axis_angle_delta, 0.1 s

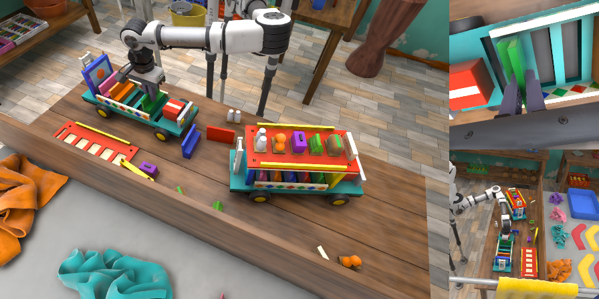R 649 -192 110, 0 0 -100, -10 -99 0, 8. Base. Camera 1186 201 721, -56 -12 -82, -30 95 6

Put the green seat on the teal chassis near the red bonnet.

position: 0.0 0.0 -0.6; rotation: -0.89 0.00 -0.46 0.1; gripper: 0.0
base: 0.0 0.0 0.0
